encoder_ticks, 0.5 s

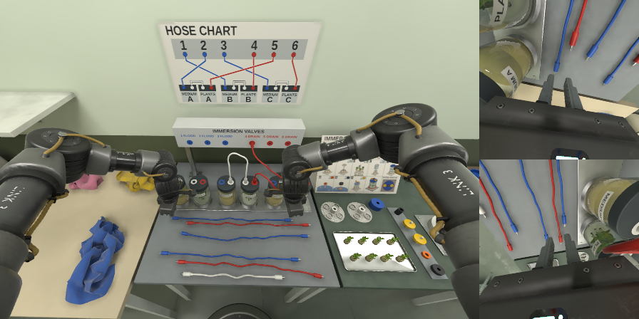R joints 90 17 -124 102 -65 -12 80, 487 -203 143, 8 -16 -98, 100 7 7, 21. L joints 83 26 -123 89 -62 -12 63, 516 285 90, 4 17 -98, -100 2 -4, 21. Torso joints 885. Base. Head 0 45. Camera 132 -1 783, 71 0 -70, 0 -100 0
3077,2247,635,3209,1307,1913,2960,21,2995,2342,647,3057,1345,1914,2767,21,885,0,0,2048,2047,2557

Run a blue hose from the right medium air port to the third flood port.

2969,2220,652,3005,1327,1935,2886,21,2976,2328,642,3011,1363,1921,2741,21,884,0,0,2048,2047,2558
